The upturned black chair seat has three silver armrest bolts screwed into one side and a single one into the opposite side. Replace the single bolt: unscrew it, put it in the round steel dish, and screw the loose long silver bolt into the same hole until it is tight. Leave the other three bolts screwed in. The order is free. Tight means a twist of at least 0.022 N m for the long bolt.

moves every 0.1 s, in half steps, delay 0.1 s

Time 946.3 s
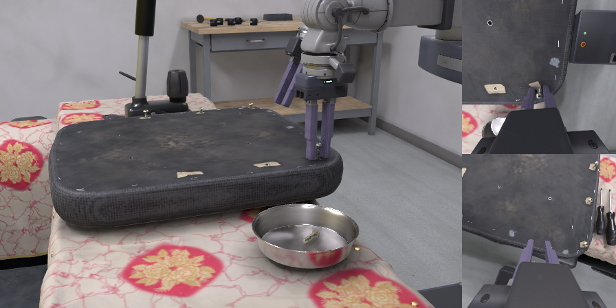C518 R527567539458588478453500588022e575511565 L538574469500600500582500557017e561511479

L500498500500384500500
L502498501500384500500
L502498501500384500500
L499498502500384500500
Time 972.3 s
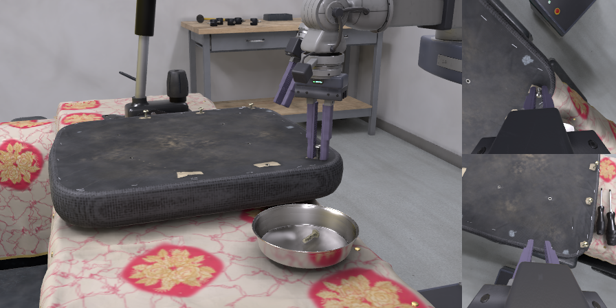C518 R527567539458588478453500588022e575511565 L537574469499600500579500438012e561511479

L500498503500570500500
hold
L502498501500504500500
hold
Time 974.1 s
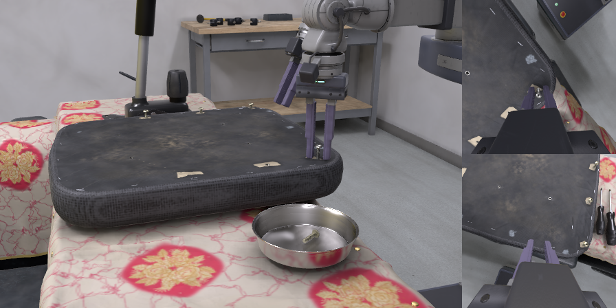C518 R527567539458588478453500588022e575511565 L538574469500600500599500488018e561511479

L499498502500384500500
L500498500500384500500
L500498500500384500500
L502498501500384500500
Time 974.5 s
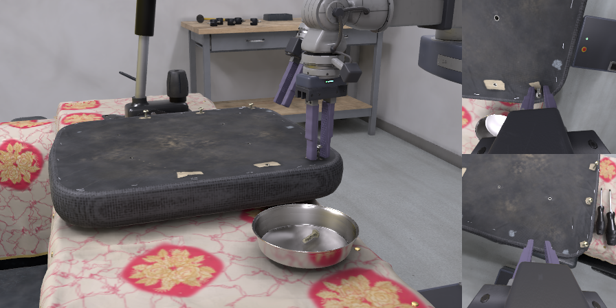C518 R527567539458588478453500588022e575511565 L538574469500600500576500565018e561511479

L502498501500384500500
L500498500500384500500
L500498500500384500500
L500498500500384500500
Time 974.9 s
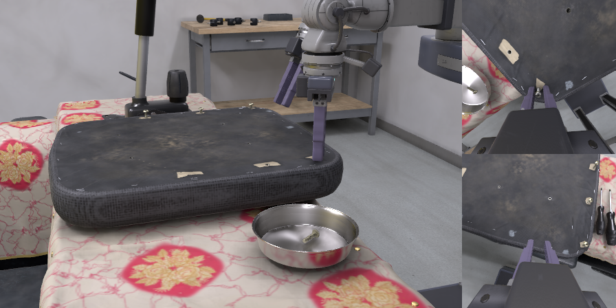C518 R527567539458588478453500588022e575511565 L538574469500600500503500600018e561511479

L502498501502384501500
L500498500502384501500
L500498500500382500500
L500498500500384500500
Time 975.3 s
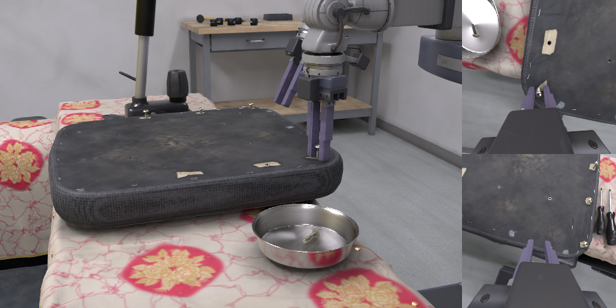C518 R527567539458588478453500588022e575511565 L538574469500600500428500569018e561511479

L502498501500386500500
L502498501500384500500
L500498500500382500500
L500498500500384500500
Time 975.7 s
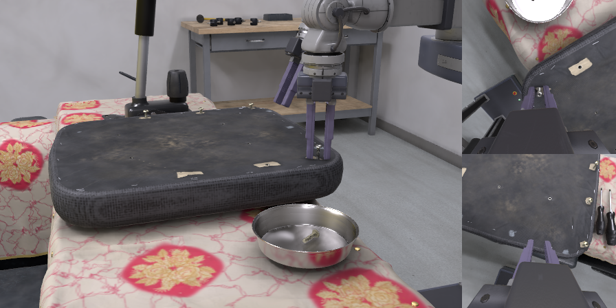C518 R527567539458588478453500588022e575511565 L538574469500600500400500494018e561511479

L500498500502384501500
L502498501502384501500
L502498501500384500500
L500498500500382500500
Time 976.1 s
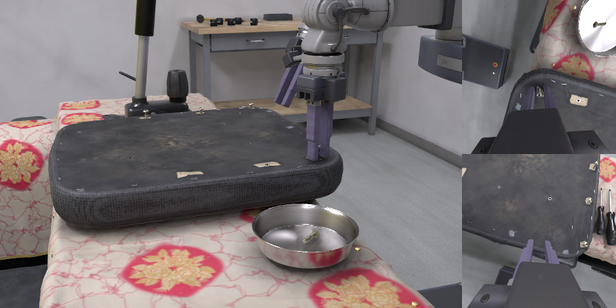C518 R527567539458588478453500588022e575511565 L538574469500600500438500422018e561511478

L499498502500384500500
L500498500500392500500
L502498501500430500500
hold
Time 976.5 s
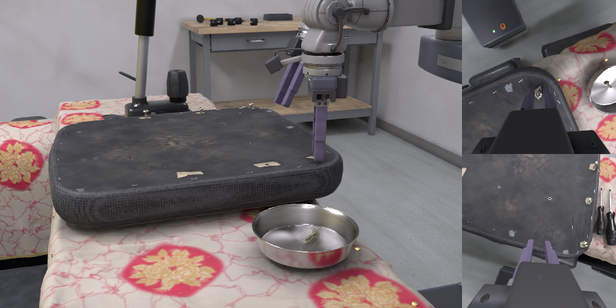C518 R527567539458588478453500588022e575511565 L538574469500600500511500401018e561511478

hold
hold
L500498500500502500492
L500498500500512500500
L500498500500550500500
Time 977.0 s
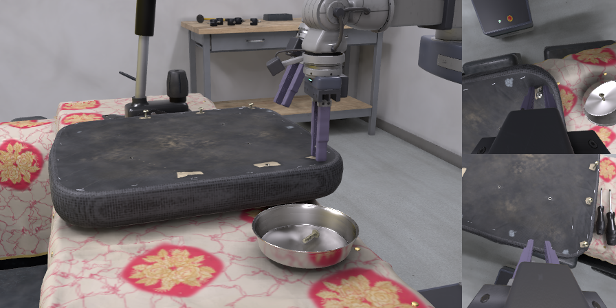C518 R527567539458588478453500588022e575511565 L538574469500600500515500401018e561511478

L500498500500590500500
L500498500500610500500
L500498503500614500500
L500498503499618502500
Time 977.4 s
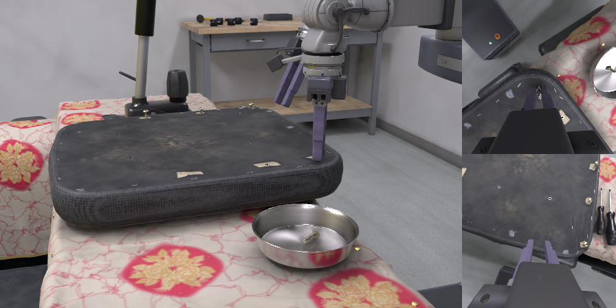C518 R527567539458588478453500588022e575511565 L538574469500600500454500411012e561511478

L500498503499616502497
L500498503500616500500
L500498503498616499500
L500498503500618500500
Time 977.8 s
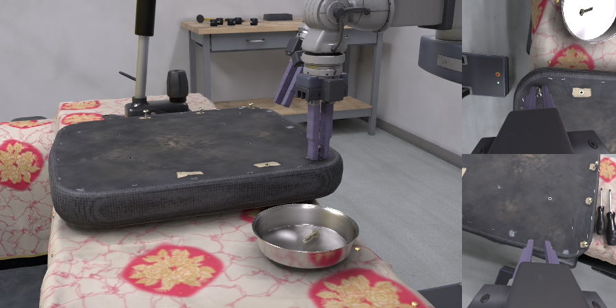C518 R527567539458588478453500588022e575511565 L538574469500600500403500475012e561511479

L500498503500616500500
L502498504500616500500
L503498502500616500500
L503498502500616500500
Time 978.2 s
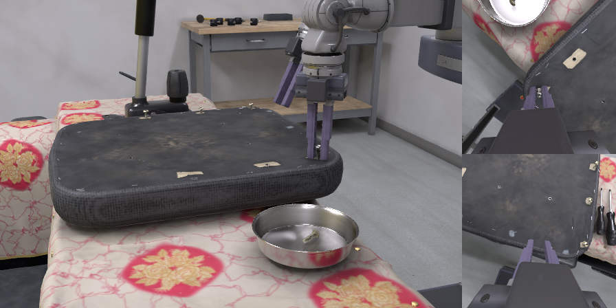C518 R527567539458588478453500588022e575511565 L537574469499600500416500555012e561511479

L503498502498616499500
L503498502498616499500
L503498502500616500500
L503498502500616500500
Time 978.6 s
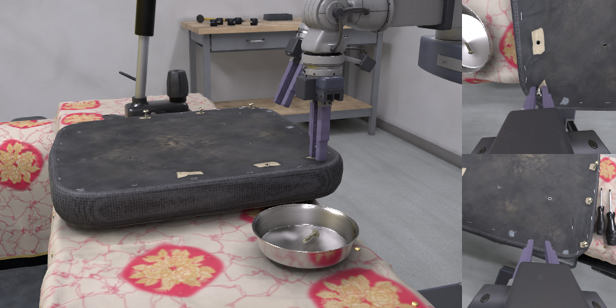C518 R527567539458588478453500588022e575511565 L537574469500600500485500599012e561511479

L503498502498616499500
L502498501498618499500
L502498501500616500500
L502498501500616500500
